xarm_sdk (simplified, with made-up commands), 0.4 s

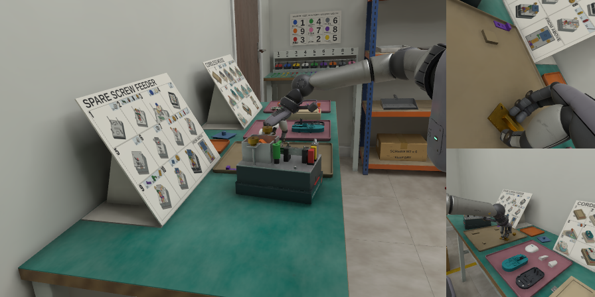R 463 -413 20, 0 0 -100, 90 44 0, 19, tips 13 21 104, 20 53 105, 5 54 105, -8 34 55. Base. Camera 311 701 369, 27 -91 -30, -96 -26 -6
arm.set_servo_cartesian([463.0, -413.3, 20.1, 179.9, 0.0, 115.9])
arm.set_gripper_position(204)
arm.move_thumb(12.6, 21.2, 104.4)
arm.move_index(19.8, 52.6, 105.4)
arm.move_middle(5.4, 53.6, 105.0)
arm.move_ring(-8.1, 33.9, 55.1)
base.move(0.0, 0.0, 0.0)

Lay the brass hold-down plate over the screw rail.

arm.set_gripper_position(87)
arm.move_thumb(12.6, 28.9, 104.5)
arm.move_index(19.8, 50.7, 105.4)
arm.move_middle(5.4, 47.0, 104.9)
arm.move_ring(-8.1, 33.9, 55.2)
base.move(0.1, 0.0, 0.0)
